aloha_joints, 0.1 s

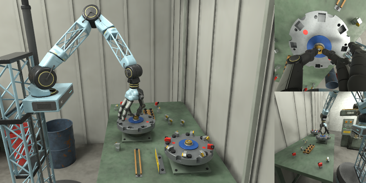R joints -39 43 -50 119 52 42 109, 621 -8 1006, 0 0 -100, -90 -44 -1, 11, tips 0 -19 176, 30 97 175, 0 16 179, -30 98 175. Torso joints 624. Base. Camera 631 -1371 1595, 0 95 -31, 100 -1 -3
[-0.673, 0.756, -0.868, 2.085, 0.908, 0.730, 1.894, 0.07, 0.000, -0.019, 0.176, 0.030, 0.097, 0.175, 0.000, 0.016, 0.179, -0.030, 0.098, 0.175, 0.624, 0.000, 0.000, 0.000]

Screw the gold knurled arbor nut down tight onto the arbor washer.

[-0.674, 0.754, -0.870, 2.084, 0.905, 0.735, 1.896, 0.09, 0.000, -0.022, 0.176, 0.030, 0.120, 0.161, 0.000, 0.019, 0.178, -0.030, 0.120, 0.162, 0.625, 0.000, 0.000, 0.000]
